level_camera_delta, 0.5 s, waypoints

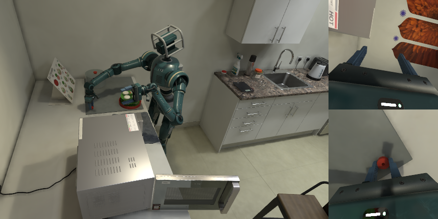R -509 1129 1487, 0 100 0, -15 0 -99, 31. L -176 748 1121, -83 9 -55, -8 -100 -3, 88. Base. Camera 2056, 7 59 81, 99 -11 0

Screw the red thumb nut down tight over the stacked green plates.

R502433501500500500480 L500500500 B500500500
